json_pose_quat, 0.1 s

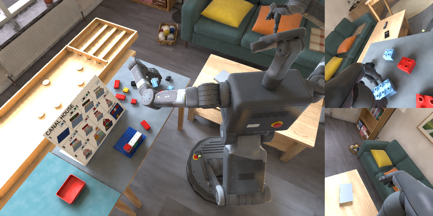R 454 -182 421, 0 0 -100, 100 0 0, 96, tips 15 -12 123, 21 106 124, 4 106 125, -13 107 122, -28 104 102. L 435 468 20, 0 0 -100, -22 97 0, 28, tips 15 -25 124, 24 -69 125, 6 -69 125, -10 -40 66, -22 -39 59. Base. Camera -509 416 1207, 53 1 -85, -5 -100 -4
{"right": {"position": [0.454, -0.182, 0.421], "rotation": [0.001, -0.707, -0.707, -0.001], "gripper": 0.096, "thumb": [0.015, -0.012, 0.123], "index": [0.021, 0.106, 0.124], "middle": [0.004, 0.106, 0.125], "ring": [-0.013, 0.107, 0.122], "little": [-0.028, 0.104, 0.102]}, "left": {"position": [0.435, 0.468, 0.020], "rotation": [0.002, -0.113, 0.994, -0.001], "gripper": 0.028, "thumb": [0.015, -0.025, 0.124], "index": [0.024, -0.069, 0.125], "middle": [0.006, -0.069, 0.125], "ring": [-0.010, -0.040, 0.066], "little": [-0.022, -0.039, 0.059]}, "base": [0.000, 0.000, 0.000]}

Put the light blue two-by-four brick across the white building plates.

{"left": {"position": [0.432, 0.468, 0.032], "rotation": [0.001, -0.117, 0.993, -0.001], "gripper": 0.011, "thumb": [0.020, -0.064, 0.106], "index": [0.021, -0.049, 0.118], "middle": [0.005, -0.050, 0.116], "ring": [-0.010, -0.040, 0.063], "little": [-0.021, -0.039, 0.056]}}
